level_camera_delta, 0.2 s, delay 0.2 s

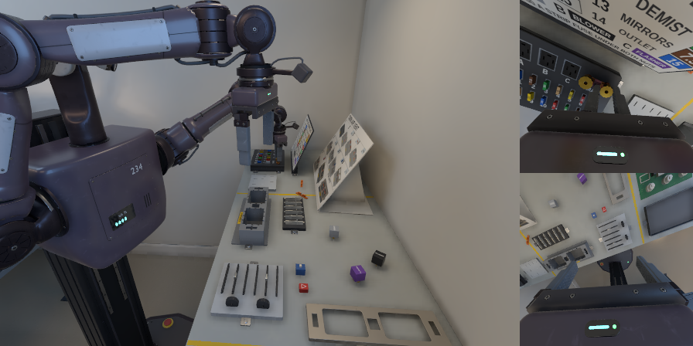R -8 181 497, 0 100 0, -37 0 -93, 110. L 79 472 1158, 0 100 0, 27 0 -96, 24. Base. Camera 536, -1 43 90, 100 2 0

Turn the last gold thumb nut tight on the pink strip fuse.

R501500501500500500500 L500502501500490500515 B500500500
